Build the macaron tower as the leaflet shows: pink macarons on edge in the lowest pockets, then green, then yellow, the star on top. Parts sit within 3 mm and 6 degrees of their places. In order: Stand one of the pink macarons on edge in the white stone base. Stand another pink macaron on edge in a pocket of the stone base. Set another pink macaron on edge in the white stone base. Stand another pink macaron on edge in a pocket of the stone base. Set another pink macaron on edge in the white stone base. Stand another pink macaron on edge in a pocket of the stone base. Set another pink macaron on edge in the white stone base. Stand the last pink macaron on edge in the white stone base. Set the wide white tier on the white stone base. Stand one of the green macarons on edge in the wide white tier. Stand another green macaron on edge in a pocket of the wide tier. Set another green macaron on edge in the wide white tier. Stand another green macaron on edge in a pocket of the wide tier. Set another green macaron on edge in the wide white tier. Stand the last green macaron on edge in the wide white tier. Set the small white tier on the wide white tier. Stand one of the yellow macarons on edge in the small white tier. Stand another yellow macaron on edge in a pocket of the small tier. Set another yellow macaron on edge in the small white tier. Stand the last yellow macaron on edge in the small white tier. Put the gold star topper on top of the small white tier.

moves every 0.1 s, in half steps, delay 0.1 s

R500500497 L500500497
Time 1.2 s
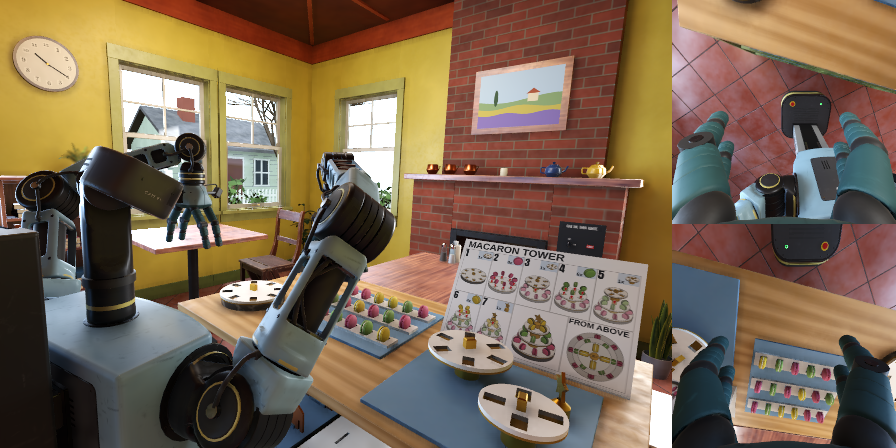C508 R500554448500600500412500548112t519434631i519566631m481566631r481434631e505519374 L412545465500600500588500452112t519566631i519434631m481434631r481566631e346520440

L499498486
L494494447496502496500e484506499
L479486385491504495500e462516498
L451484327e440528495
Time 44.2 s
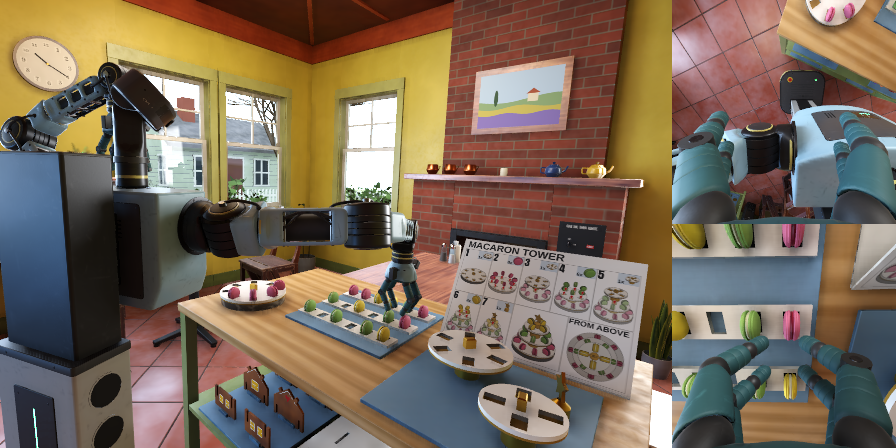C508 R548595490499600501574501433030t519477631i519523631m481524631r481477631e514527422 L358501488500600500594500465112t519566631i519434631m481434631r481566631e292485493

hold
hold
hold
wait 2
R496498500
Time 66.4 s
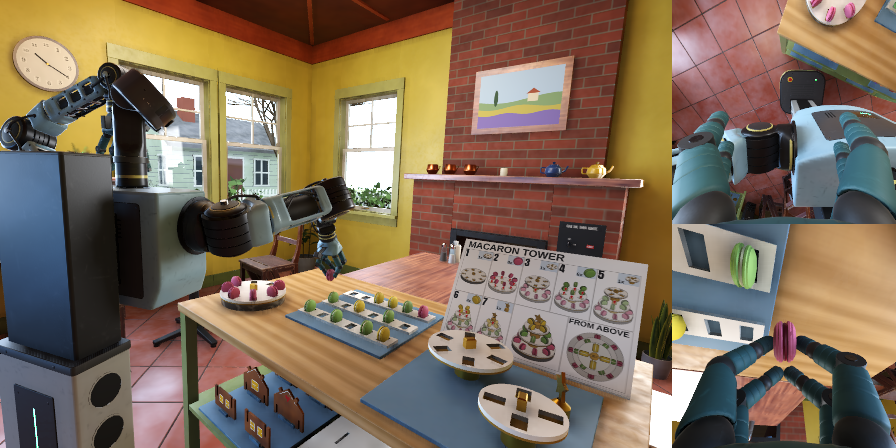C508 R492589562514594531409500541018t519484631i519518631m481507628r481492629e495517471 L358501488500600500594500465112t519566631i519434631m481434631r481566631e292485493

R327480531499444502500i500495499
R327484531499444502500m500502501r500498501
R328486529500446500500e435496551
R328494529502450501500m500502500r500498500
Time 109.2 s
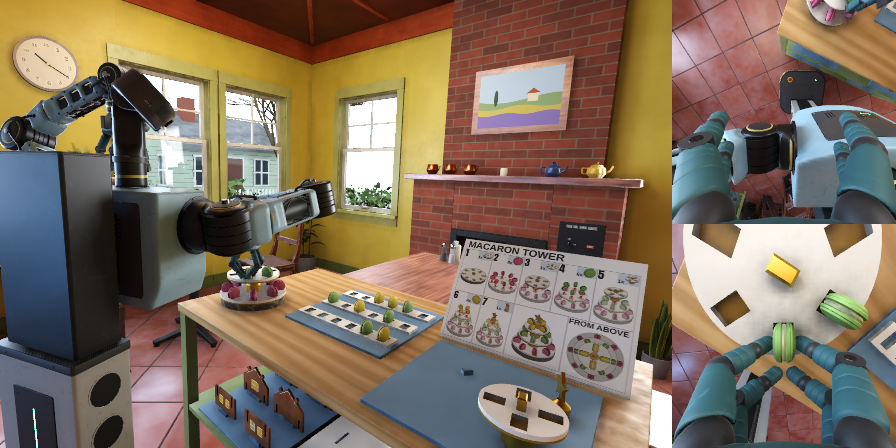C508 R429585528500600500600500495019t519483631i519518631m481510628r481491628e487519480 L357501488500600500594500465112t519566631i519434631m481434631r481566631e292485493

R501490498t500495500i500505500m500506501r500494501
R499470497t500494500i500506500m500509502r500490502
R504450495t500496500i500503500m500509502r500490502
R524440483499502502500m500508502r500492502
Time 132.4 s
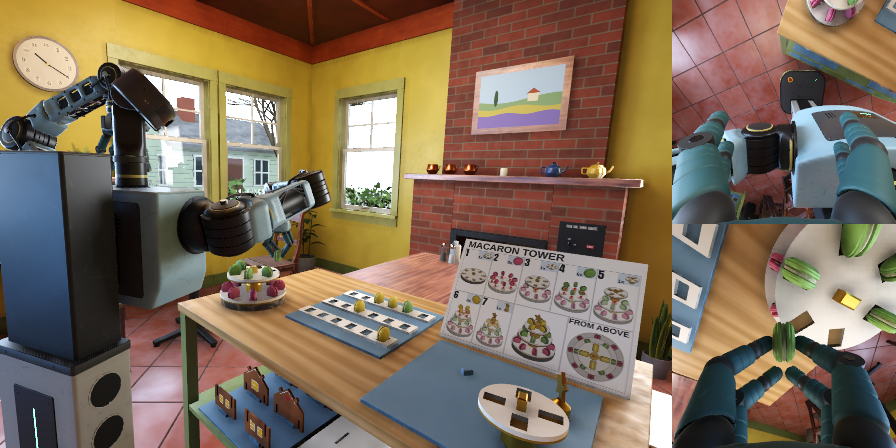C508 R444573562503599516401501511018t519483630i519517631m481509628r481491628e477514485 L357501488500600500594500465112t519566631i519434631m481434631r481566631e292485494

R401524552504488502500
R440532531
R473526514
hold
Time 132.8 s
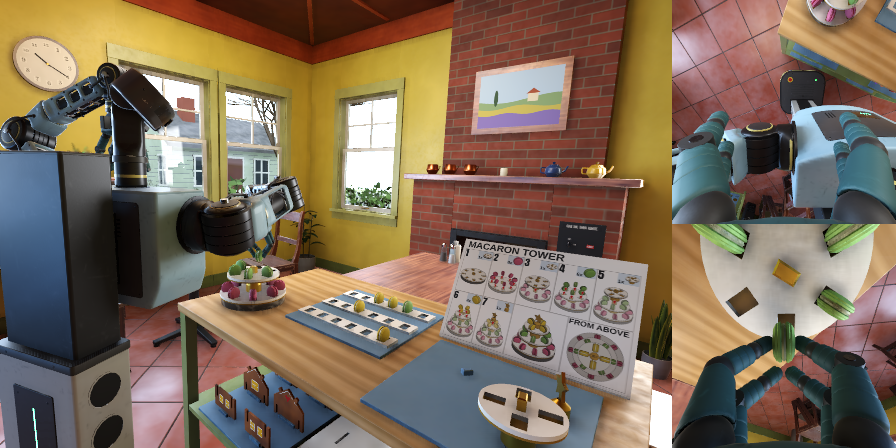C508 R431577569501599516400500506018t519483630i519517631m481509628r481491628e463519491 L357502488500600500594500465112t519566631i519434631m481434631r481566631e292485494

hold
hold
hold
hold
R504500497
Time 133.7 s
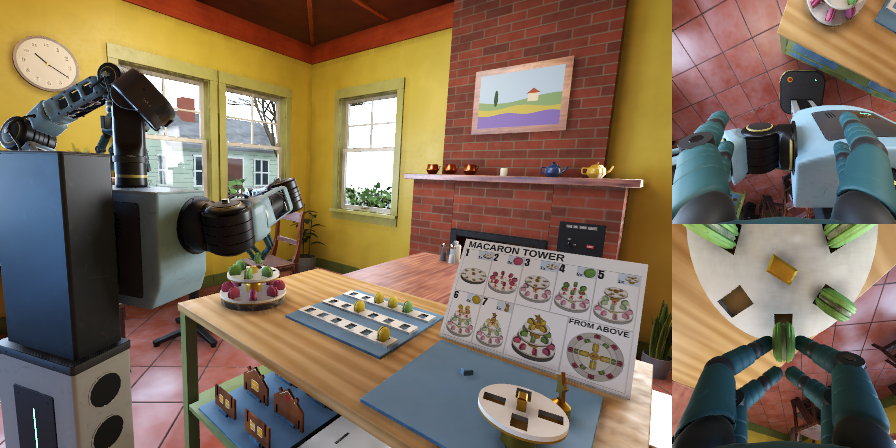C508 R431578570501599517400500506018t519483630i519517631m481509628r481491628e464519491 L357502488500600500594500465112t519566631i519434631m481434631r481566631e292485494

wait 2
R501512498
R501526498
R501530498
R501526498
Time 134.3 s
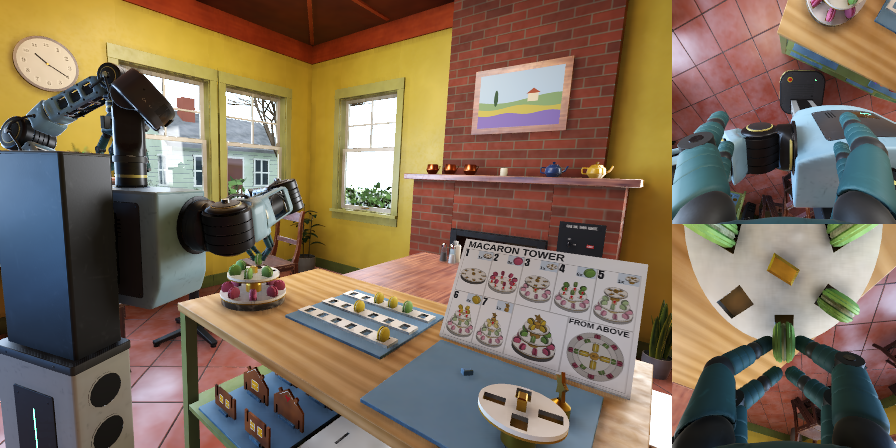C508 R431581570501599517400500506018t519483630i519517631m481509628r481491628e464520491 L357502488500600500594500465112t519566631i519434631m481434631r481566631e292485494

R502516496
R502510496t500504499i500493498
Rt500501500i500498500
Rt500499500i500501500m500501500r500499500
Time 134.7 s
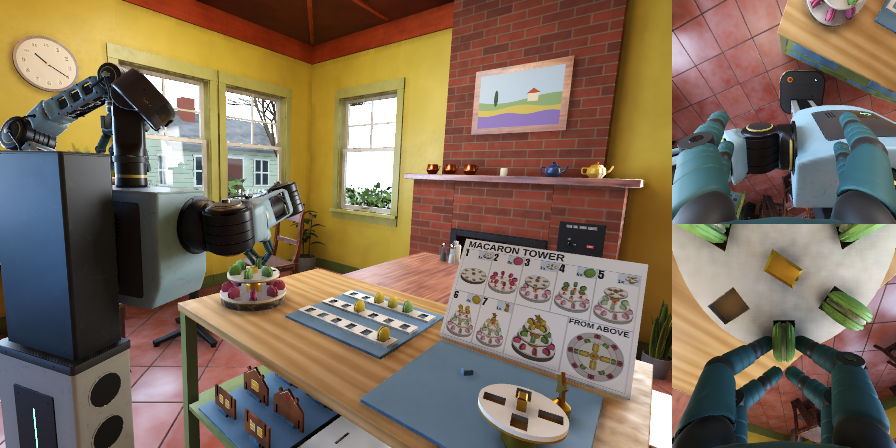C508 R431584570501599517400500506018t519483631i519517631m481509628r481491628e464522492 L357502488500600500594500465112t519566631i519434631m481434631r481566631e292485494

R501496498t500497500i500503500m500503500r500497500
R501490498t500495500i500505500m500506501r500494501
R501470498t500494500i500506500m500510502r500490502
R504450495t500497500i500504500m500510502r500490502
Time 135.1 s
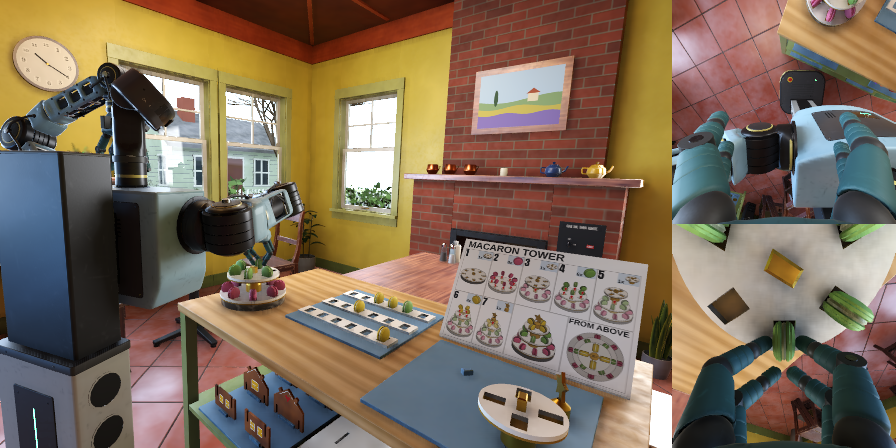C508 R431583570501599517400500506026t519479631i519521631m481512629r481487628e464521491 L357502488500600500594500465112t519566631i519434631m481434631r481566631e292485494

R529438487500502500500m500509502r500492502
R558440477500504500500r500495501
R600460464503510499500m500504501r500497501e583466458
R634482454504514500500r500498501e602470446
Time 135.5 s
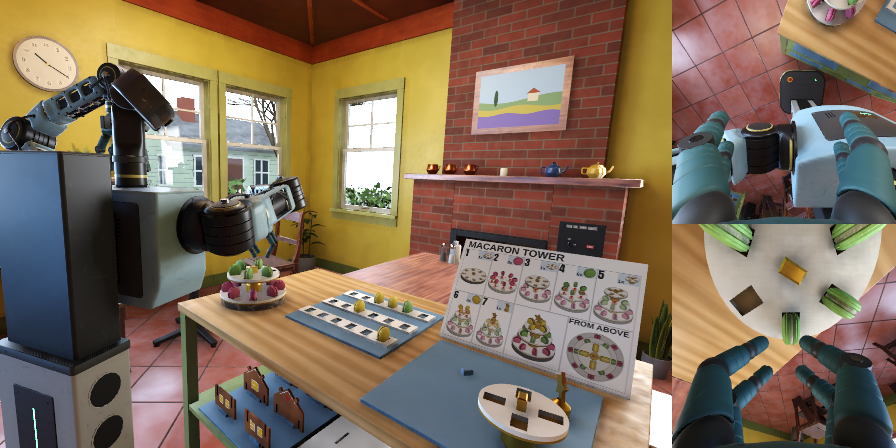C508 R437574568502598517400500507031t519477631i519524631m481522631r481479630e471515488 L357502488500600500594500465112t519566631i519434631m481434631r481566631e292485494

R656500445504518500500e614482431
R662512442504522500500r500499500
R663520440504524500500
R664526443505526498500
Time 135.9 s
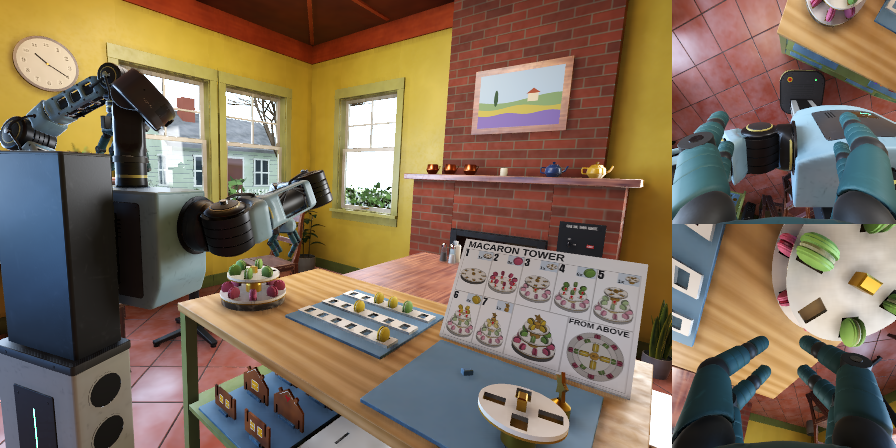C508 R462574560504598521402500518031t519477631i519524631m481523631r481477631e490513475 L357501488500600500594500465112t519566631i519434631m481434631r481566631e292485494

R662530442505528498500
R662532442505530498500
R662532442506530496500
R660530443506530496500
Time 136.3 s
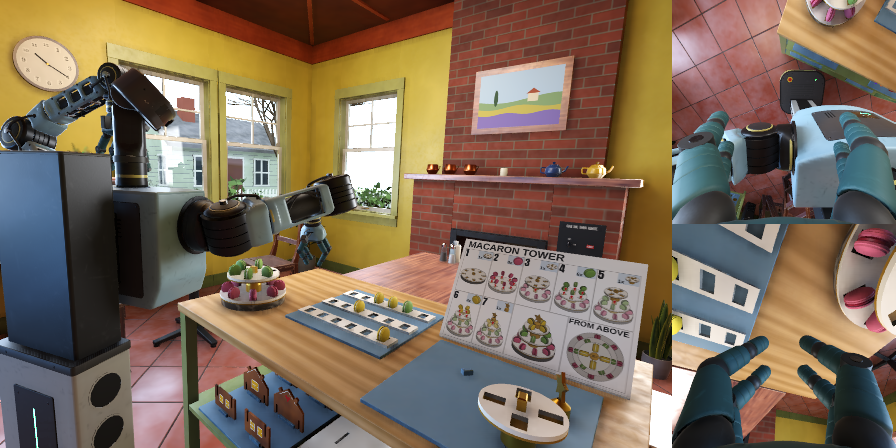C508 R490579551508597524406499533031t519477631i519524631m481523631r481477631e503517461 L357501488500600500594500465112t519566631i519434631m481434631r481566631e292485494

R660530443506530496500e539518434
R660530443506530496500e531516442
R660530443504528495500
R660530443505528494500
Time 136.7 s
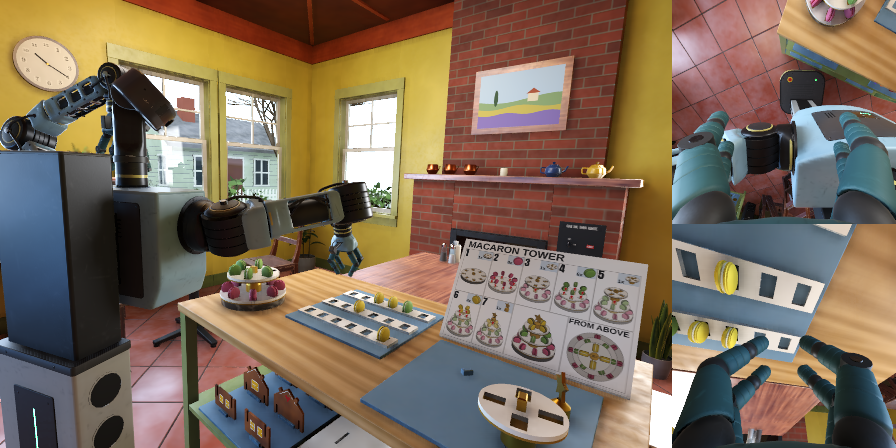C508 R517584541513596525413499549031t519477631i519524631m481523631r481477631e509520450 L358501488500600500594500465112t519566631i519434631m481434631r481566631e292485494

R659530444505526494500
R657530444505524494500
R647528445504520495500
R633524452503516495500
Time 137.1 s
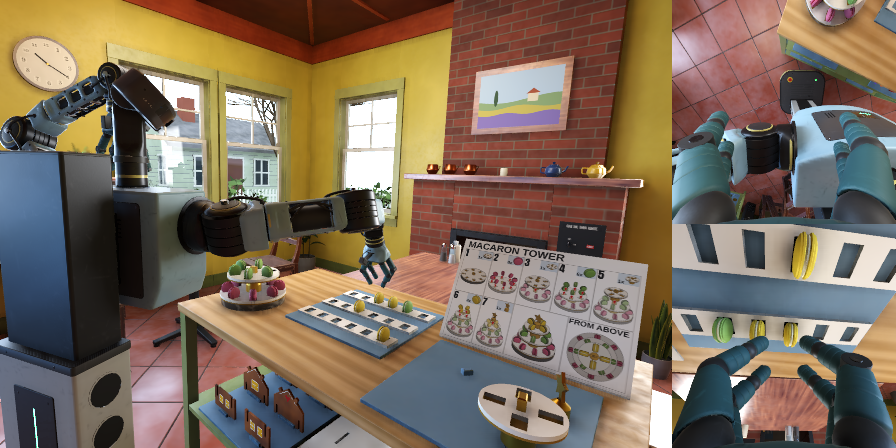C508 R544589532519595526421499561031t519477631i519524631m481523631r481477631e511525446 L358501488500600500594500465112t519566631i519434631m481434631r481566631e292485494

R604518464502512496500
R573512474502508496500
R540506486
hold
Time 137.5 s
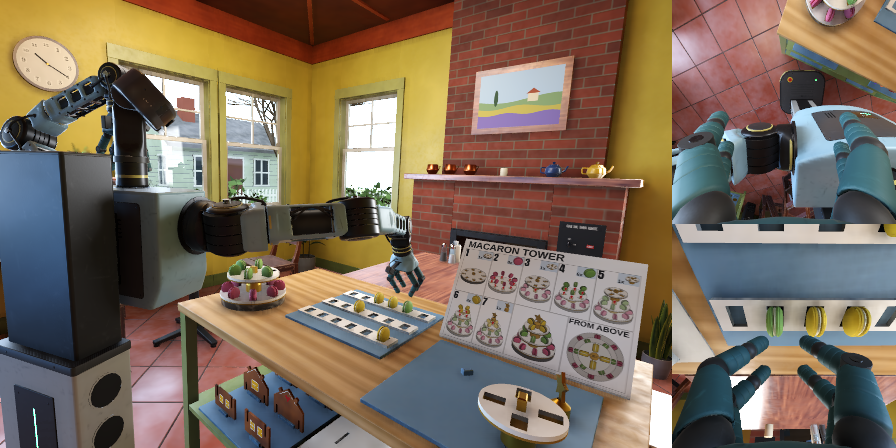C508 R562593526522594525425499566031t519477631i519524631m481523631r481477631e511528447 L358501488500600500594500465112t519566631i519434631m481434631r481566631e292485494

hold
hold
hold
hold
hold
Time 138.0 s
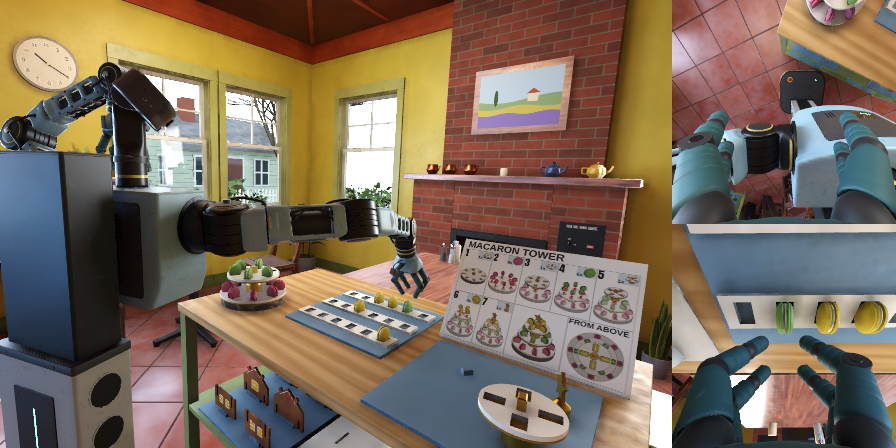C508 R563593526523594525425500567031t519477631i519524631m481523631r481477631e511528447 L358501488500600500594500465112t519566631i519434631m481434631r481566631e292485494

R496496500
hold
R496496500
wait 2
R496520498
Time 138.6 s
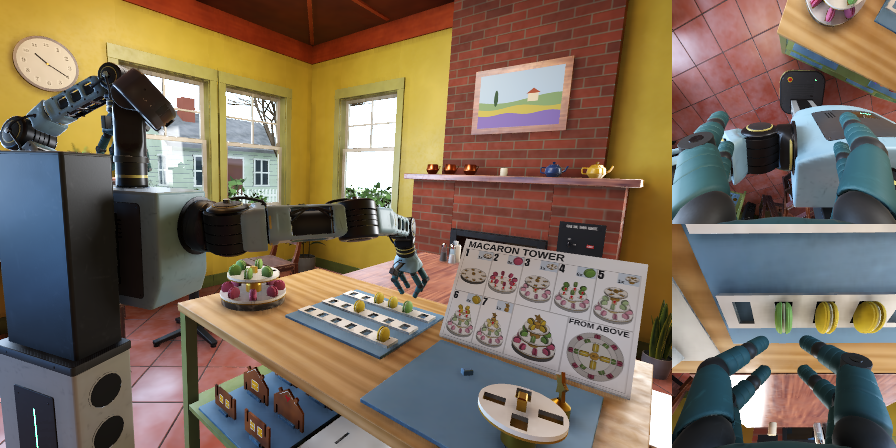C508 R563593526523594525425500567031t519477631i519524631m481523631r481477631e511528447 L358501488500600500594500465112t519566631i519434631m481434631r481566631e292485494

R496540498500502500500
R496552498
R498548499t500504500i500495500m500495500r500505500
R498538499
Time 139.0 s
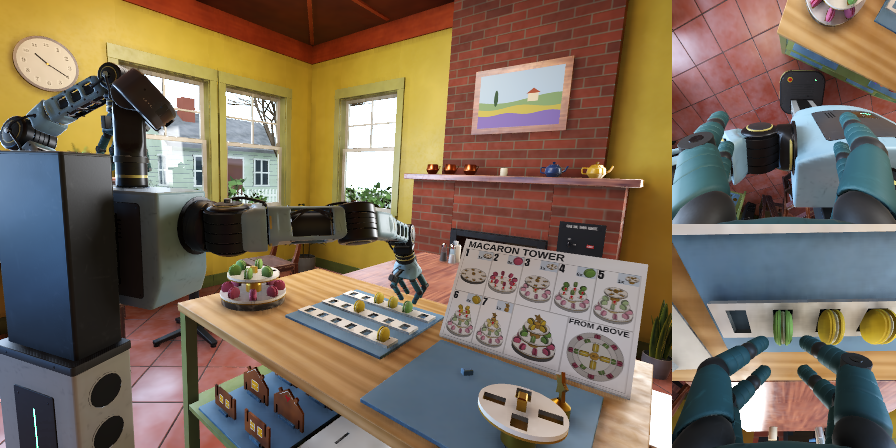C508 R563600526523594525426500567030t519477631i519523631m481523631r481477631e511531449 L358501488500600500594500465112t519566631i519434631m481434631r481566631e292485494

R498526499t500504500i500495500m500495500
R497514496t500504500i500495500m500495500r500505500
Rt500501500i500498500m500499500r500501500
Rt500503499i500493498m500494498r500506498
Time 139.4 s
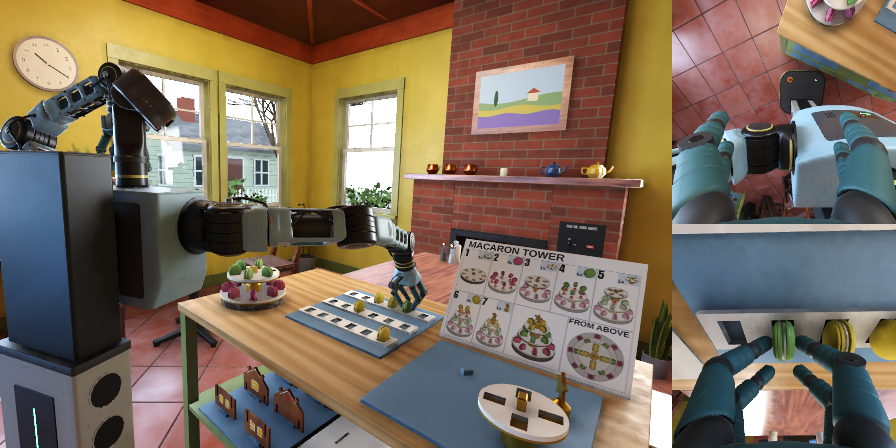C508 R563604526523594525426500567020t519482631i519518631m481517631r481483631e510532449 L358501488500600500594500465112t519566631i519434631m481434631r481566631e292485494

R498496499t500505498i500492497m500493497r500507497
R498474499i500491497m500492498r500507498
R496446500
R488426501500492500500
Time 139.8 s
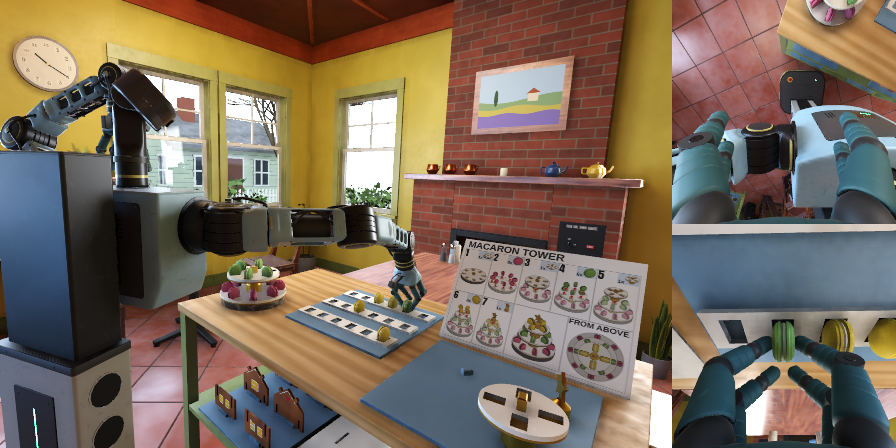C508 R563601526523594525426500567018t519482630i519517631m481510629r481489629e511531448 L358501488500600500594500465112t519566631i519434631m481434631r481566631e292485494

R471418506500482500500e505464480
R433430518500464500500e505462476
R391446531500444500500e506470474
R360460540500424500500
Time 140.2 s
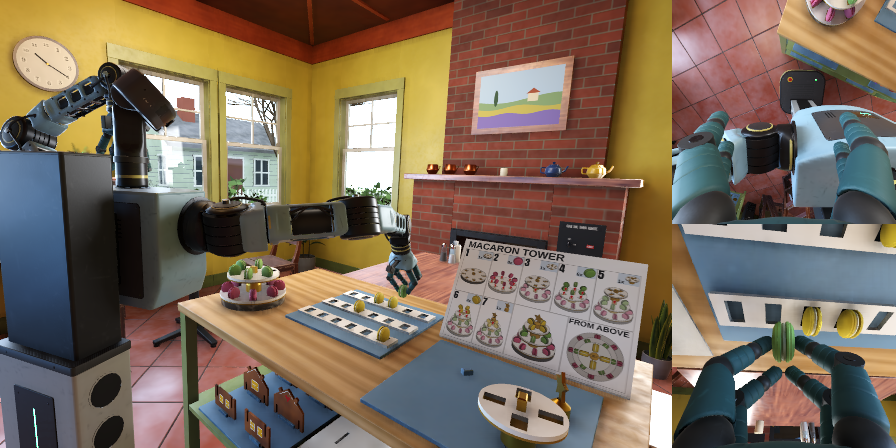C508 R554589529518594529415500553018t519482630i519517631m481509629r481490629e512525444 L358501488500600500594500465112t519566631i519434631m481434631r481566631e292485494

R345468544500410500500
R346470542500404500500
R349472539499400502500
R357474537499398502500
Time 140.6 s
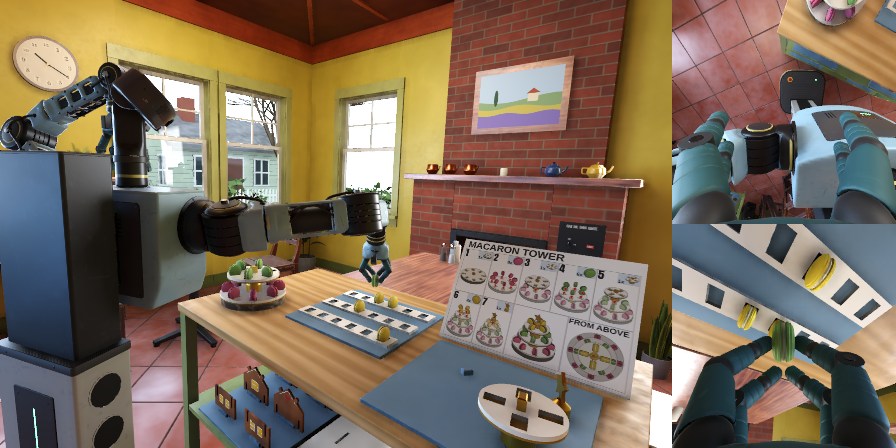C508 R528584536502594534400501504018t519482630i519517631m481509629r481490629e512523443 L358501488500600500594500465112t519566631i519434631m481434631r481566631e292485494

R362476532499398502500
R365478530501398503500
R368478529501400503500
R369478527501400503500e475494565
